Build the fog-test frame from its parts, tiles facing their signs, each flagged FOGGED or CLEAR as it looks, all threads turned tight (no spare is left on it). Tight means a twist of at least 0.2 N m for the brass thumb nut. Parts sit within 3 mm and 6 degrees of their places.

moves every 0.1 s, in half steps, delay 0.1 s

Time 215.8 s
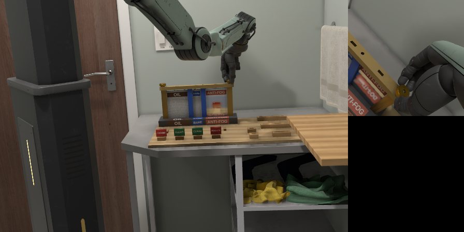C513 R553561671499600506483494598022t520534649i530575650m508574650r487548580e512517571

Rt500504499i500499499m500498499
Rt501516496i499494497m499492497r500500497
Rt502526492i498489496m499487495r500500496
R500498500t502523493m499488495
Rr500500496
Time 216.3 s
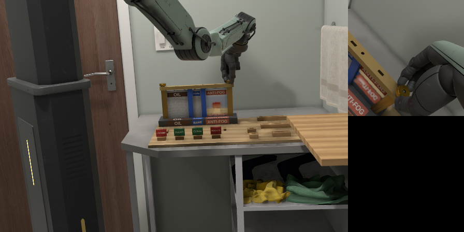C513 R553561670499600506483494598018t519536648i530573649m508573650r487548577e512517571

hold
Rr500500497
Rr500501497
hold
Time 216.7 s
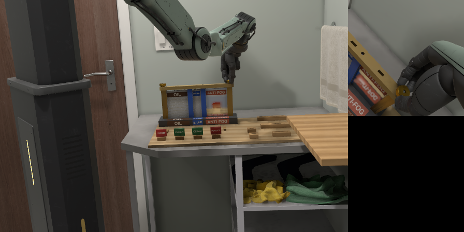C513 R553561671499600506483494598018t519536648i530572650m508573650r487549573e512517571

Rr500501497
hold
Rr500501497
hold
hold
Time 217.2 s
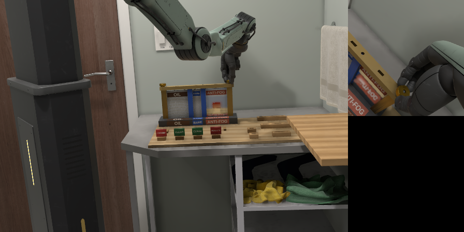C513 R553561671499600506483494598018t519536648i530572650m508572650r487550569e512517571

Rr500501499
hold
hold
R500496500
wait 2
R500496500500514500500
R500496500500530500500
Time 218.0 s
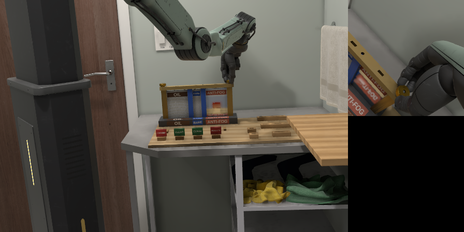C513 R553561671499600506484494599018t519536648i530572650m508572650r486551568e511518570

R500496500500534500500
R500496500501534498500
R500498500501534498500t504524493m500487495
R502496499500534500500t505527491i499490497m499485494
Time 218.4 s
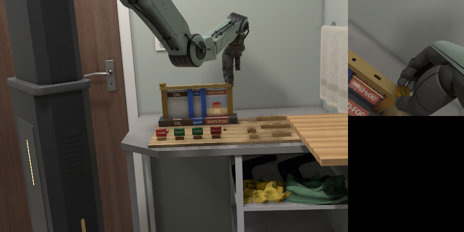C513 R553561671500600506507494600017t517536648i530571649m508573650r486551568e507523568

R501496498500534500500t507530489i498489495m499484492
R500498500501532498500t508530488i498488495m499482491
R502498501501520498500t509530489
R502496501i497489496m499484492
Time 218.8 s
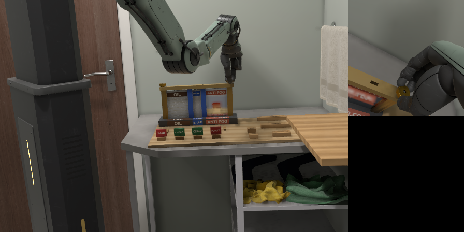C513 R553561671502600506531494595014t515538648i531570649m508573650r486551568e502527567

hold
hold
R502496499500512500500t511530489
R502496501500524500500
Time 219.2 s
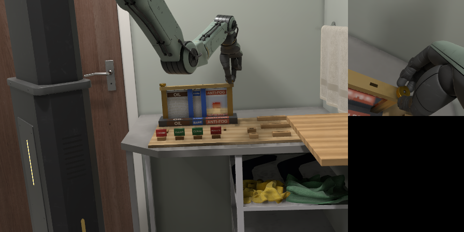C513 R553561671502600506534494594014t514538648i531570649m507572650r486551568e501527567

R502498501500530500500
R502496501500528500500t512530488
R502496499500518500500
hold
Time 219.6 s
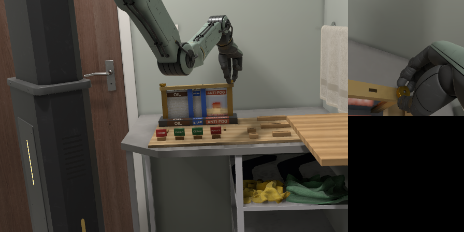C513 R553561671503600505552494585014t515538648i531570649m507573650r486551568e498528568

Rt513530489m500483492
hold
R502498501500504500500
R502498501500516500500
R500498500500528500500t513530488i497488495
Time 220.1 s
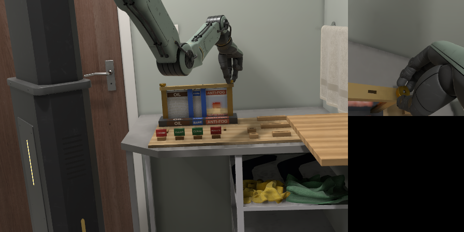C513 R553561671503600505555494584015t516538648i531570649m509573650r486551568e498528568

R500498500500532500500
R502498501498534499500
R501498498498534499500
R501498498501532498500t515531488m498482491
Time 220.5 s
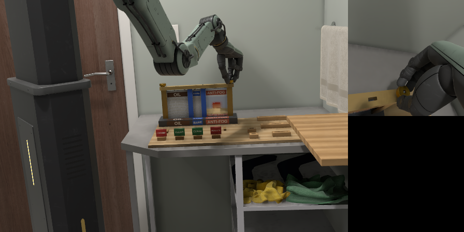C513 R553561671504600504572494569015t516537648i531570649m509573650r486551568e495527570

R502498499501522498500
hold
hold
R502498499499514502500
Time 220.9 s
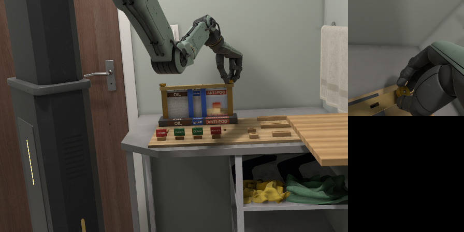C513 R553561671505600504581493558015t516538648i531570649m509573650r486551568e493527572

R502498499499528502500
R502498499498532499500t516531487m498481490
R502498499499530498500
R503498497500520500500t519531488
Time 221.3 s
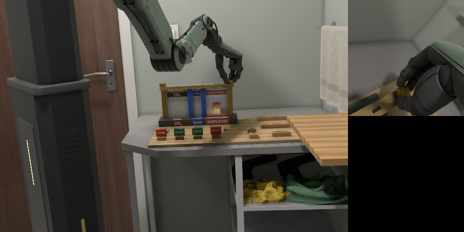C513 R553561671505600503589494545015t515538648i532570649m509574650r486551568e492525574

Rt510531488i497489496m499478489
Rt491519492m499483493
Rt489514495i499489497
Rt490514494i499488496
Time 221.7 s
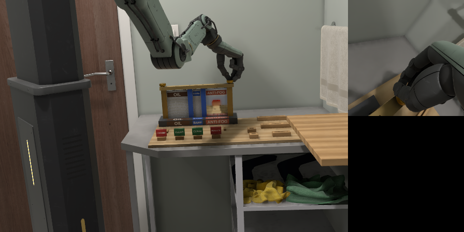C513 R555560671505600503593494537000t534555643i529567648m509566647r486551568e492523576

Rt492515494i498487496m500488495
R490504497t492516493i497486495
R492502500m500487494
R495502503t492517492i498485494m499486493
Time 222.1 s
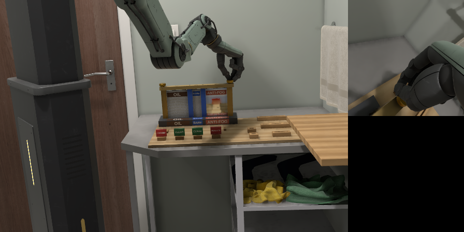C513 R555560671506600503593493537000t532555644i529567649m508566648r486551568e492523576

R496502507
R496498507m499487494
R497492505
R495488505i498484494
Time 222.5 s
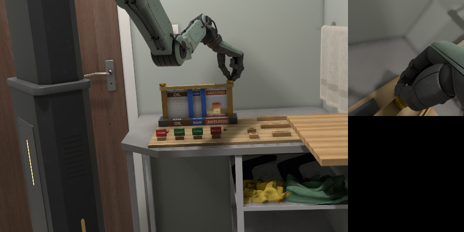C513 R555559673506600503593494537000t530555644i530567649m508561647r486551568e493521578

R493480502t494517492m498491495
R494476500t494518492
R498486499i497483494m500499500
Rt490490504i501499500m501510507r500497512
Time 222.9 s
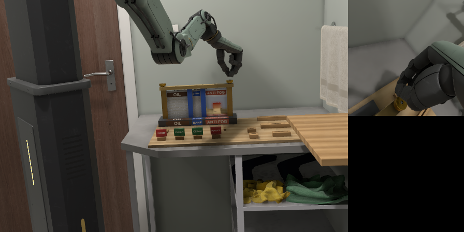C513 R555555674506600503593494537000t530555644i530567650m507552642r486551568e493520579

Rt490493504i501495500
R500496500t491495504i501494500m501508506
R498486499t497500502
R495478495t500507498i498496498m500497499
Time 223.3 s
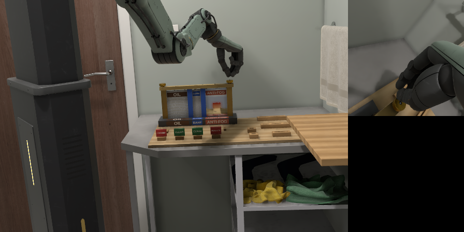C513 R555555674505600502593494537000t521548648i531564650m508561649r487548579e493519580

R488474484t500513495i498493497m499494497r500501497
R483476477t500510496i499495498m499496498r500500496
R485484477t501512496i499493498m499495498
R490492483t500504499i499497499m500499499r500500497
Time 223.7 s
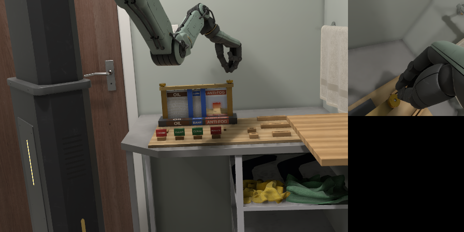C513 R552549671505600503593494537000t520551648i531562650m508560649r486549577e492521578

R496496493t500502500i499498500m501500500r500500497
Rr500500497
Rt500502499i500498499r500501498
Rt499501499i500499499m499500500r500501501
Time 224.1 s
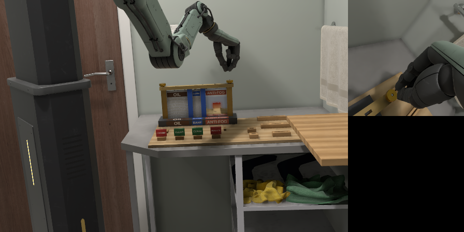C513 R551548669505600502593494537000t520550649i531562651m508561650r487549573e492523577

Rm499500500r500500503
Rt500504499i499498499m500499499
R500500500t499504499r500500501
Rr500500499
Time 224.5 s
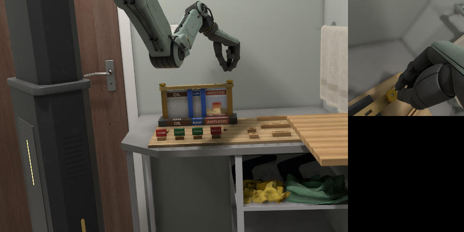C513 R551548669505600502593494537000t520550649i531562650m508561649r487549575e492523577

hold
R498500499
Rr500500499
hold
Rt500501500i500503501m499498498
Rt499484503i502519504m498490488
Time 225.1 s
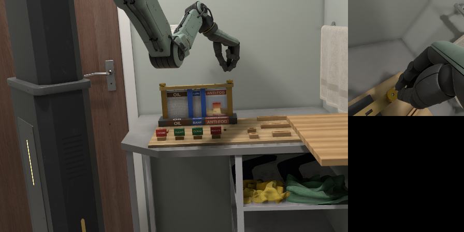C513 R551548669505600502593494537000t520550649i531562650m508561649r487549574e492523577

Rt499470504i496540504m498484467r500500502
Rt497453501i492553499m500490451r500500505
Rt502459499i490541496m501500458r500499506
Rt502468496i493526494
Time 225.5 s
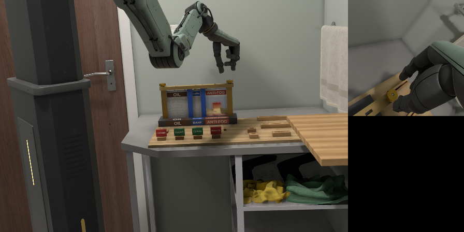C513 R551548669505600502593494537031t518522652i528600654m507545616r487549576e492523577

Rt501480496i495510497
Rm501502496
Rm500502496
Rt500501500
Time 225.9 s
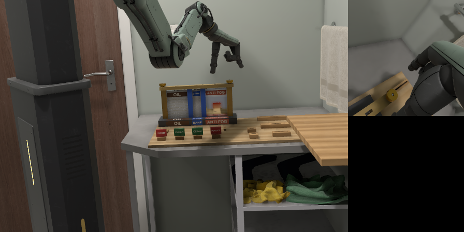C513 R551548669505600502593494537081t519488648i520624649m508551592r487548580e492523577

R493500494501498498500t500505501i500497501
R483498485499494496500t500509501i500493501
R467498470496486493500t500510500i500490501
R454496456494480492500t500511500i500490500
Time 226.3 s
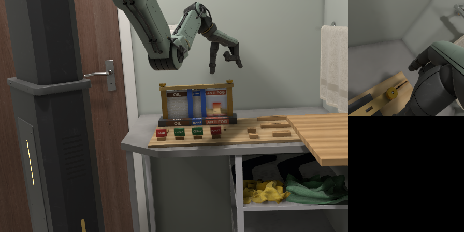C513 R549548667507600502592493540075t519493649i520621650m507552589r487548580e490525575

R440500445492476490500t500510500i500490500
R434502439493474488500t500511500i500490500
R430508436491472487500t500511500i500490500
R430512436491470487500t500511500i500489500
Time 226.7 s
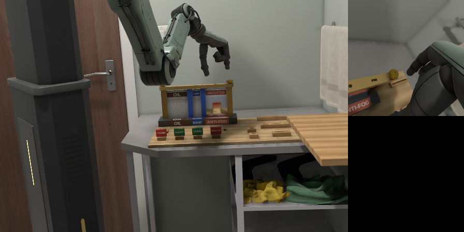C513 R537548655515599500582487555055t519506649i520608650m507552589r487548580e482536563

R435518435492470485500t500511500i500489500
R437522435492470485500t500510500i500489500
R439528436489470487500t500509500i500489500
R441536436489470487500t500499500i500498500
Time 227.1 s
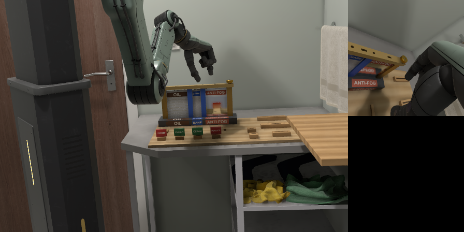C513 R522552639528596499563482575033t519520649i520592650m507552589r487548580e472548541

R446546440491470487500t501508499i501490499m500500498r500501498
R455552444491470487500t500499500i500499500m500500501r500501500
R464560449491470487500t500503500i500497500m500500501
R473568453491472487500t500504500i500496500m500500501r500500501
